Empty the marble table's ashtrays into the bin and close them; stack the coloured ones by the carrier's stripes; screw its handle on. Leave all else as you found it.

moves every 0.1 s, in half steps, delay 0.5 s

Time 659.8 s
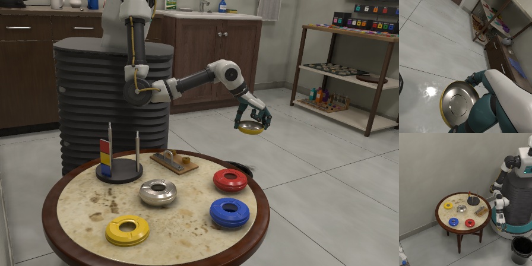C523 R547608539501600500599499511090t515494624i524600626m507599626r490543556l478542550e445582536

B500500454
B500500468
B500500482
hold
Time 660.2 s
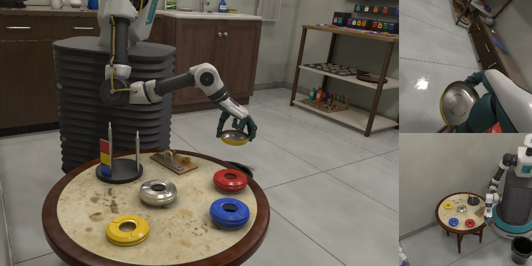C523 R528608513501600500599499490090t515494624i524600626m507599626r490543556l478542550e429582532

hold
hold
hold
hold
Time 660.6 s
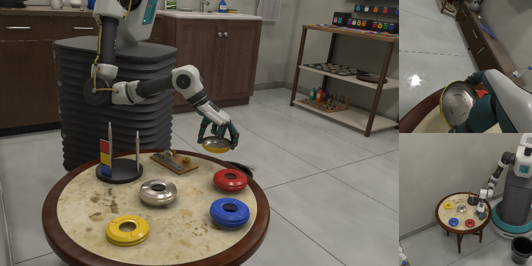C523 R515608499501600500597499477091t515493624i523599626m506599626r490543556l478542550e418582532

R494496478500504500500
R488496450500508500500
R480496418500514500500
R476496398500518500500
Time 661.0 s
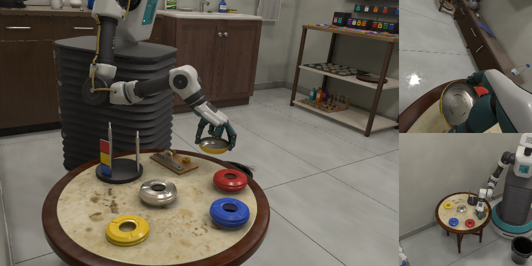C523 R513608498501600500597499475091t515493624i523599626m506599626r490543556l478542550e417582532

R472496384498520500500
R472496384498520498500
R472494386500520498500
R474494386500518500500
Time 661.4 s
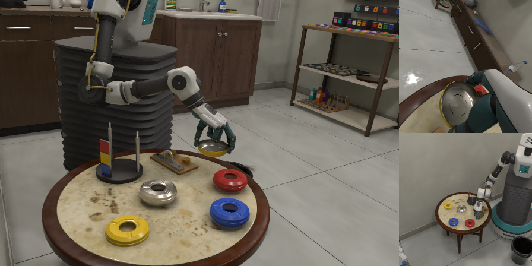C523 R511608491501600500596499471091t515493624i523599626m506599626r490543556l478542550e415579527

R474496386498518500500
R474500386498520500500
R472506386498520500500t500523502
R474514388498520500500
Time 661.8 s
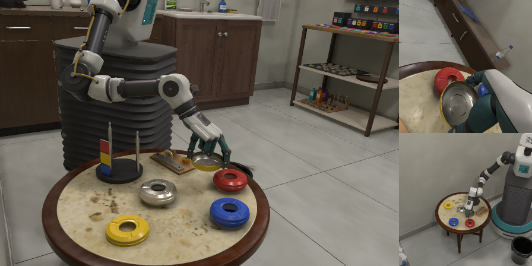C523 R506608467501600500591499458091t515493624i523599626m506599626r490543556l478542550e409568510

R474522388498518500500
R476530394498518500500
R478536412498516500500
R484542434498512500500
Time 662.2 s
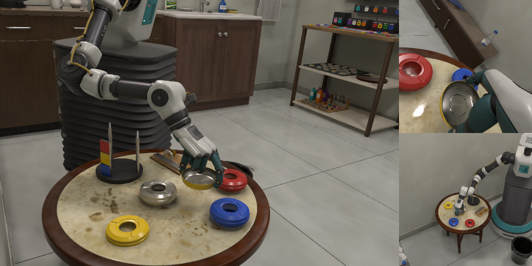C523 R500609443501600500584499446091t515493624i523599626m506599626r490543556l478542550e410560500

R490540460
R498536486498502500500
R500524502
R502510508
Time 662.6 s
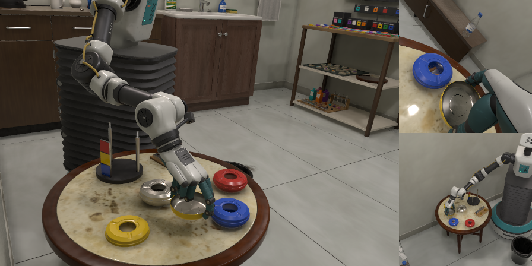C523 R496614422501600500577499437091t515493624i523599626m506599626r490543556l478542550e422557497

hold
hold
R498494504
hold
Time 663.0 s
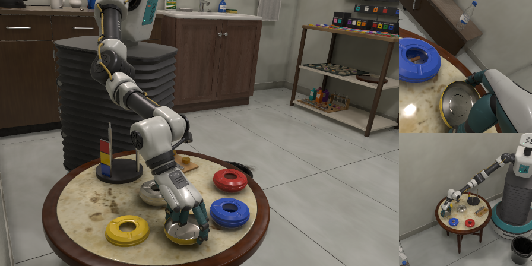C523 R493623411502600500573499432091t515493624i523599626m506599626r490543556l478542550e436555496

hold
R496492504
hold
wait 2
Rt500511502i499493501m500495500
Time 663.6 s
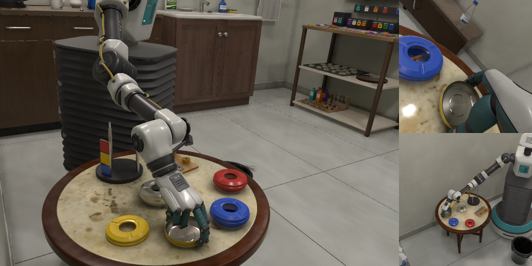C523 R493624412501600499574498432091t515493624i523599626m506599626r490543556l478542550e437555496

Rt499500500i500499500m500499500
Rt500498500i500502500m500502500
Rt500497500i500504500m500504500
Rt501495499i500505499m500507500r500499502l500499501
Rm500506500r501497503l501498505
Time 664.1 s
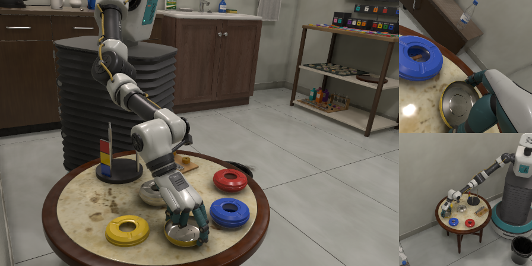C523 R493624412501600499574498432091t515493624i523599626m506599626r490543556l478542550e436555496

Rt500498500r500498506l500499504
Rr500499504l501498506
Rr500500503
Rt500501501r500500502l501499504
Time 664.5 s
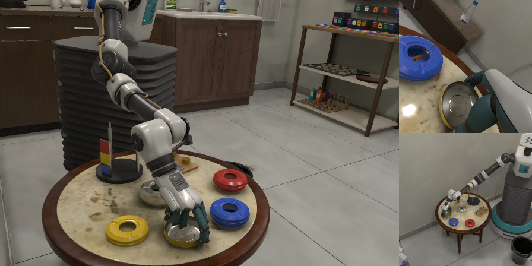C523 R493624412501600499574498432096t515489623i524603625m506602626r490543556l478542550e436555496

R498492504r500500502
Rr500500502
R496482502r500500502
R494468502r500500502
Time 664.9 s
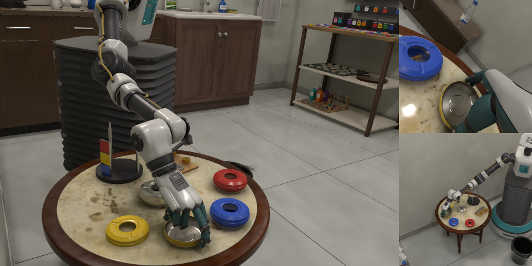C523 R493624412501600499574498432096t515487623i524606624m506607626r490541561l478540556e436555496

R472462502r500500502
R440472506
R414482504
R404486504
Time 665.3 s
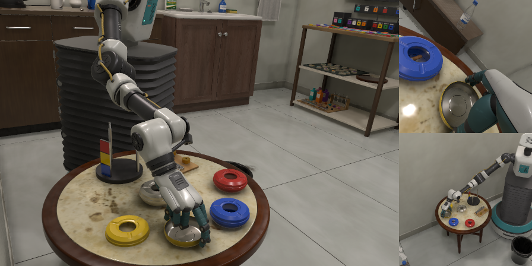C523 R493624412501600499574498432096t515488623i524606624m506607626r490540564l479539559e436555496

R404486504
R408488506498498498500
R424488506
R446492506500500500500
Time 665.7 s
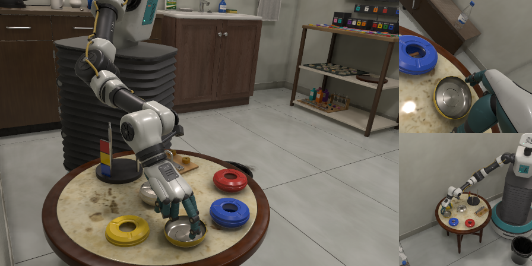C523 R485618412501600499574498432096t515488623i524606624m506607626r490540566l479539559e425555495

R468492504
R484494504
hold
R498496504
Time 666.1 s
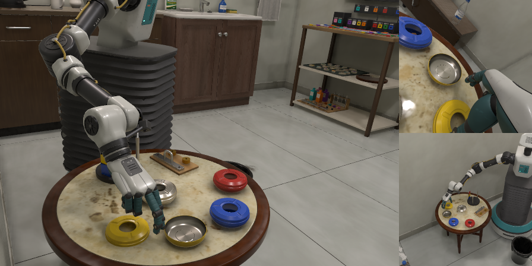C523 R466617412502600498574497433096t515488623i524606624m506607626r490540566l479539559e402545491

hold
hold
hold
hold
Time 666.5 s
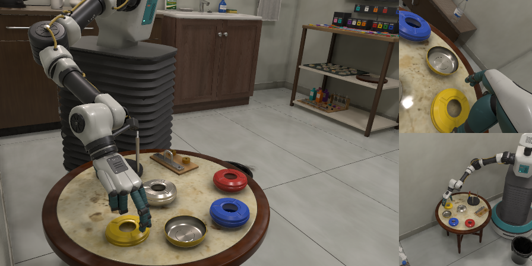C523 R460616412502600498574497433096t515488623i524606624m506607626r490540566l479539559e396537489

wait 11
R496510504
R494524504
R494532506
R498528504
R498524504
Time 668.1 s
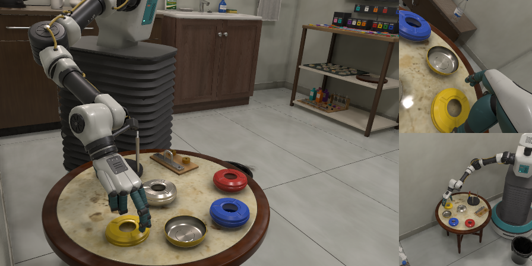C523 R460616412502600498574497433096t515488623i524606624m506607626r490540566l479539559e396538489

R498518502
R498510504
hold
hold
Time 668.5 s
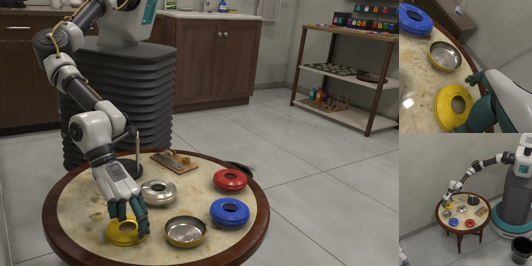C523 R460622413502600498574497433096t515488623i524606624m506607626r490540566l479539559e398542491

hold
hold
hold
Rt500511502i500486501m500488500
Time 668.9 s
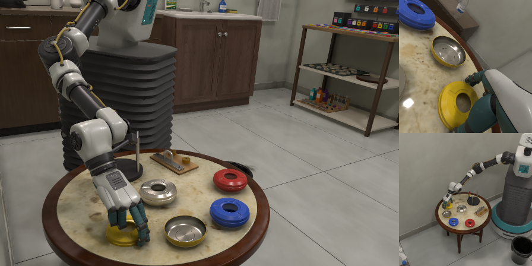C523 R460626413502600498574497433096t515488623i524606624m506607626r490540566l479539559e401547493

hold
Ri500494500m500489499
Rt500510502i500499501m500502500
Rt500519503i499494502m500498500r500500498l500500498
Rt501526503i499488503m500493501r500500497
Rt501526502i499485502m500488500l501500497
Ri499484502r500500497
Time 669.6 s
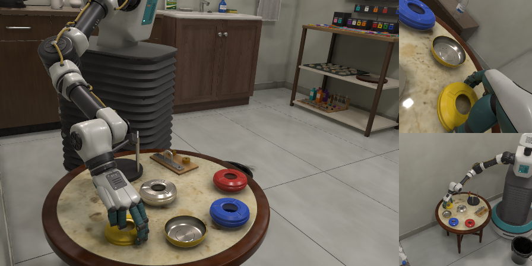C523 R460626413502600498574497433093t515490623i524599625m506599626r490540566l479539559e401547493

R502488502r500500497l501501498
R508474504l501501498
R526460504498500498500r500500497l500500498
R552452506496500496500i498486502m500489501l500500498
